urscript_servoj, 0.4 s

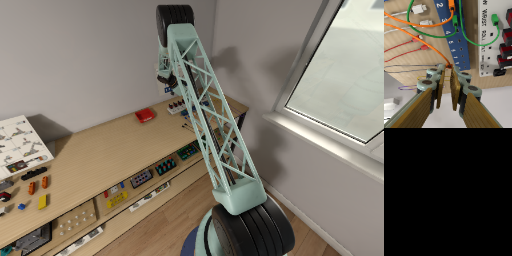R joints 16 55 81 -56 56 -46, 867 -481 133, -13 -68 -72, 94 -32 14, 11. Torso joints 166. Base. Camera 47 160 752, 59 -44 -68, -60 -80 0
servoj([0.2789, 0.9529, 1.4184, -0.9825, 0.9713, -0.7964])
rq_move(239)
set_torso([0.166])
set_base([0.000, 0.000, 0.0000])

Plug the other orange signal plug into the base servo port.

servoj([0.3281, 0.9291, 1.2867, -0.4156, 0.9484, -0.7203])
rq_move(254)
set_base([0.000, 0.000, 0.0001])
